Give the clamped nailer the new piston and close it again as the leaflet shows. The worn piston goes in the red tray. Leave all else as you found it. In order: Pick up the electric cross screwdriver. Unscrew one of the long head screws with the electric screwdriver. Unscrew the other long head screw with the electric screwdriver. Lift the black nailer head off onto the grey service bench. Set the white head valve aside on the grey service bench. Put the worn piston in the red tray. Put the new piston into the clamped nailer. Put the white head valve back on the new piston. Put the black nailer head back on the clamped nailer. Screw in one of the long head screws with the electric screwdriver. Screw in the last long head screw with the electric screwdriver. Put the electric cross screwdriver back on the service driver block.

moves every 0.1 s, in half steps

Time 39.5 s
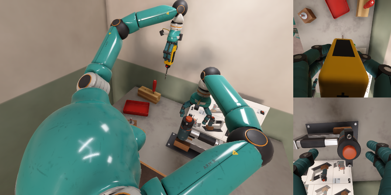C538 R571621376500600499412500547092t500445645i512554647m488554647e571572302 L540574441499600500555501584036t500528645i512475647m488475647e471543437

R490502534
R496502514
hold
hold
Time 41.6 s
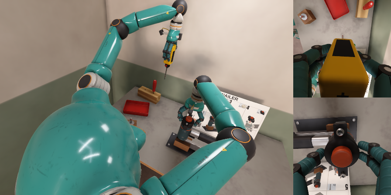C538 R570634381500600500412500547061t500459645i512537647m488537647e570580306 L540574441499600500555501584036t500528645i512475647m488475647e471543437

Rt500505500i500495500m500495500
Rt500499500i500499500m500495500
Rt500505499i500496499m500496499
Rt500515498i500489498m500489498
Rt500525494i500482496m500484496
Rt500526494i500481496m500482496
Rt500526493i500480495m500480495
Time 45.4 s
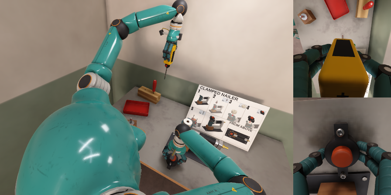C538 R555682352500600500412500547053t500463645i512534646m488533647e578605284 L540574441499600500555501584036t500528645i512475647m488475647e471543437

hold
Rt500519496i500485497m500485497
Rt500507499i500495499m500495499
R500498500t500499500i500501500m500501500
Rt500498500i500502500m500502500
Rt500497500i500503500m500503500
Rt500496500i500504500m500504500
Rt500489500i500512500m500512500
Rt500492500i500510500
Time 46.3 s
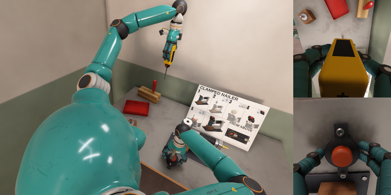C538 R555682352500600500412500547066t500457645i512540647m488539647e578605284 L540574441499600500555501584036t500528645i512475647m488475647e471543437

Rm500508500
R500498500t500501500i500502500m500502500
R500480500t500501500
R500458500
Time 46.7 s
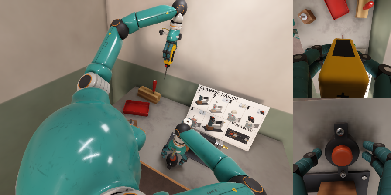C538 R555680352500600500412500547077t500453645i512546647m488546647e579604284 L540574441499600500555501584036t500528645i512475647m488475647e471543437

R500430500
R500408500
R502398498
R502396500e504436496
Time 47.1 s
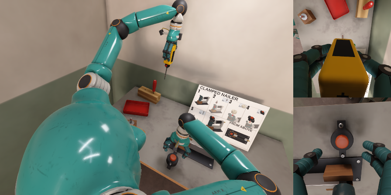C538 R555662352500600500412500547077t500453645i512546647m488546647e580594282 L539574441499600500555501584036t500528645i512475647m488475647e471543437

R506398510e498436504
R512402520e494442512
R522410538
R530422554
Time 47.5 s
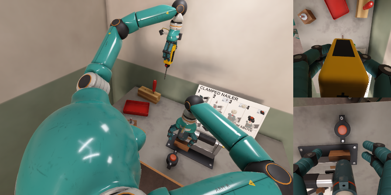C538 R557643355500600500412500547077t500453645i512546647m488546647e579581285 L539574441499600500555501584036t500528645i512475647m488475647e471543437

R538436570
R542450578
R542460578
R540466572
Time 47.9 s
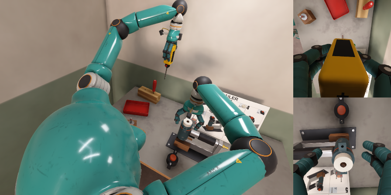C538 R566629372499600500412499547077t500453645i512546647m488546647e573576298 L540574441499600500555501584036t500528645i512475647m488475647e471543437

R530476554
R518486534
R510492514
R504498504
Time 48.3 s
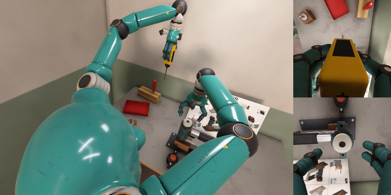C538 R570625380499600500412500547077t500453645i512546647m488546647e569575306 L540574441499600500555501584036t500528645i512475647m488475647e471543437

hold
hold
R500514498t500504500i500496500m500496500
R500530498i500495500m500495500
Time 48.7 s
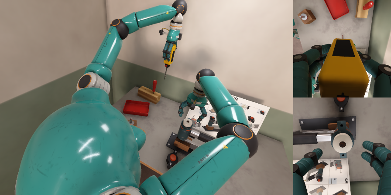C538 R570626380500600500412500547076t500453645i512546647m488546647e569576306 L539574441499600500555501584036t500528645i512475647m488475647e471543437

R500540498t500504500i500495500
R498540500t500505500i500495500m500495500e504514498
R498534500t500505500i500495500m500495500
R500524500t500505500i500495500m500495500
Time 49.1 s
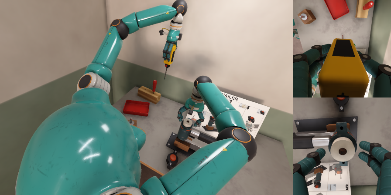C538 R570635380500600500412500547062t500460645i512539647m488539647e570579306 L540574441499600500555501584036t500528645i512475647m488475647e471543437

Rt500505500i500495500m500495500
Rt500505500i500495500m500495500
Rt500505500i500495500m500495500
Rt500505500i500495500m500495500
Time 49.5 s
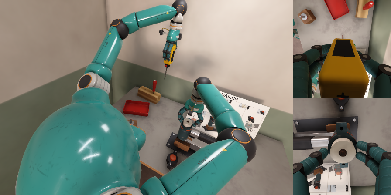C538 R570636380500600500412500547051t500466645i512534647m488534647e570580306 L540574441499600500555501584036t500528645i512475647m488475647e471543437

R500500500t500505500i500495500m500495500
Rt500505500i500495500m500495500
Rt500505500i500495500m500495500
Rt500505500i500495500m500494500
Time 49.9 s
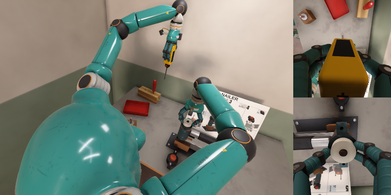C538 R571636380500600500412500547041t500471646i512529647m488528647e570580306 L540574441499600500555501584036t500528645i512475647m488475647e471543437

Rt500499500i500495500m500494500
Rt500505499i500496499m500496499
Rt500515496i500490497m500490497
Rt500525492i500485495m500485495
R500498500t500525491i500483495m500483495
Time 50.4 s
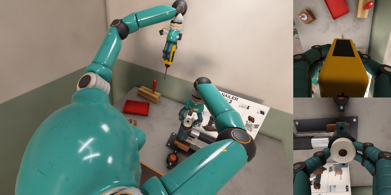C538 R571636380500600500412500547038t500472645i512527646m488526647e570580306 L540574441499600500555501584036t500528645i512475647m488475647e471543437

R500482500t500525490i500481494m500481494
R500464500t500524491
R500448500
R500446496
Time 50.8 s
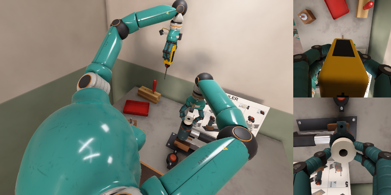C538 R570629380500600500412500547037t500473645i512527646m488526647e569577306 L540574441499600500555501584036t500528645i512475647m488475647e471543437

R504462482
R510484464
R518510436
R524528412e542508412
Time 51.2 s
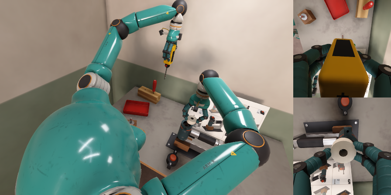C538 R572625373500600500412500547037t500473645i512527646m488526647e573575298 L539574441499600500555501584036t500528645i512475647m488475647e471543437

R525538398
R523542398
R522556406
R520570418
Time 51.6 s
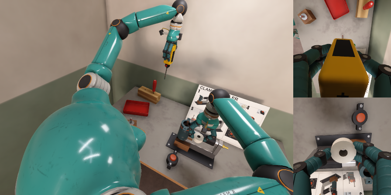C538 R578635352500600501412500547037t500473645i512527646m488526647e581580277 L540574441499600500555501584036t500528645i512475647m488475647e471543437

R516586436
R512598454e506544458
R506606474e502548480
R500610490e500554496
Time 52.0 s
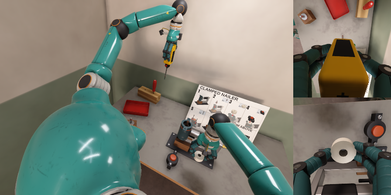C538 R581656341500600500412500547037t500473645i512527646m488526647e582590267 L540574441499600500555501584036t500528645i512475647m488475647e471543437

R498608498
R498600500
R500578498
R500554498
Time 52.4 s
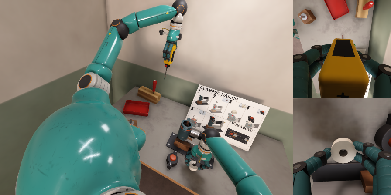C538 R581677341500600500412500547037t500473645i512527646m488526647e582601268 L540574441499600500555501584036t500528645i512475647m488475647e471543437

R500534500
R498524500
R498512500
R500504500
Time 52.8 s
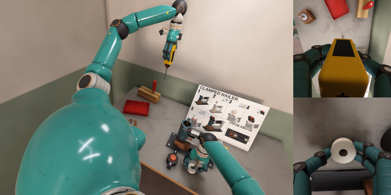C538 R581682341500600500412500547037t500473645i512527646m488526647e581604269 L539574441499600500555501584036t500528645i512475647m488475647e471543437

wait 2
R502500500t500512497i500490498m500490498
Rt500501500i500499500m500499500
Rt500498500i500501500m500501500
R500500500t500498500i500503500m500503500
Rt500497500i500504500m500504500
Rt500493500i500508500m500509500
